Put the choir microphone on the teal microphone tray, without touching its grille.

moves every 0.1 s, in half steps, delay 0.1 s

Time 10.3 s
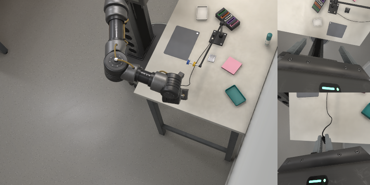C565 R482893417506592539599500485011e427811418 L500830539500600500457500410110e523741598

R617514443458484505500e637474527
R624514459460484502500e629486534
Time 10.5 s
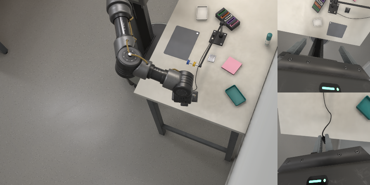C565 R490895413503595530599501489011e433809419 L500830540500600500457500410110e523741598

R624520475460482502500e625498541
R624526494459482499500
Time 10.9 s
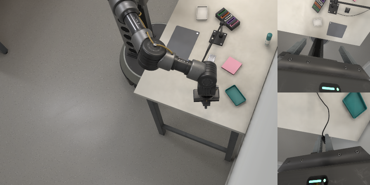C565 R512899408499600505600501500011e457808426 L500830539500600500457500410110e523741598

R611538535461478496500
R606540544462478494500
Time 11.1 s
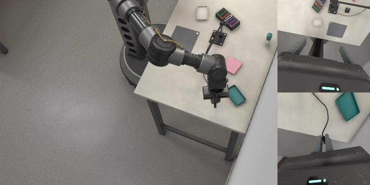C565 R522902410500600493600501507011e466810431 L500830540500600500457500410110e523741598

R600542552463478492500
R591542554466480491500
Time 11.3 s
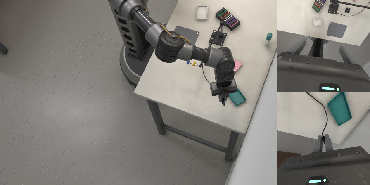C565 R532906414502598481599501514011e474812436 L500830540500600500457500410110e523741598

R576538552468482491500
R561530543475484492500
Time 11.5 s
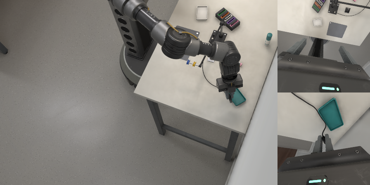C565 R540910419506595470598500521011e481815441 L500830540500600500457500410110e523741598

R544522535481488493500
R529512522488492497500
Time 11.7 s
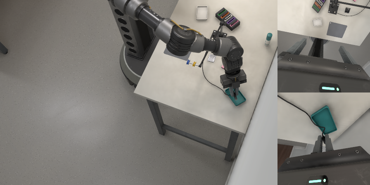C565 R545913422510592463597500525011e485817445 L500830540500600500457500410110e523741598

hold
R505502503
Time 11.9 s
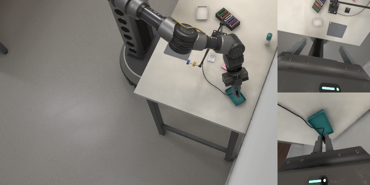C565 R548914424511591460596501528011e488819448 L500830540500600500457500410110e523741598

hold
hold
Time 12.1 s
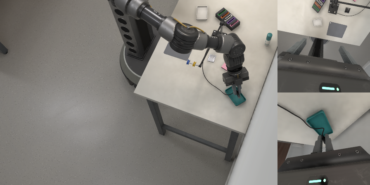C565 R548914424511591460596501528011e489819448 L500830540500600500457500410110e523741598

R499522502499500497500
R500542504
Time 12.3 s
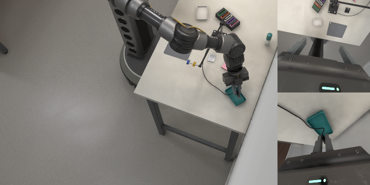C565 R548914424511591460596500528011e489819448 L500830540500600500457500410110e523741598

R498552503
R502540501
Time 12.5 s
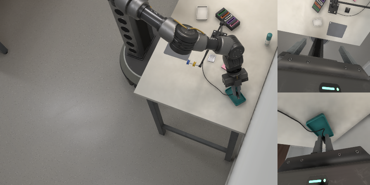C565 R548919425512591459596500528011e489822449 L500830540500600500457500410110e523741598

R500526500
R499516502
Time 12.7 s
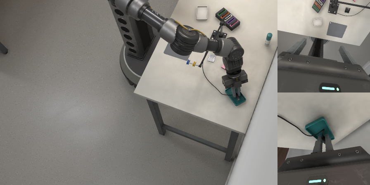C565 R548923425512591459596500528011e489825449 L500830539500600500457500410110e523741598

hold
hold
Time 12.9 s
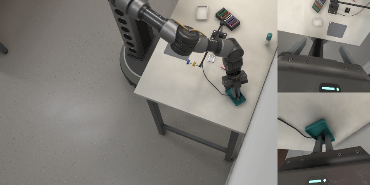C565 R548924425512591459596500528011e489826450 L500830540500600500457500410110e523741598

hold
R502500501500500500511
hold
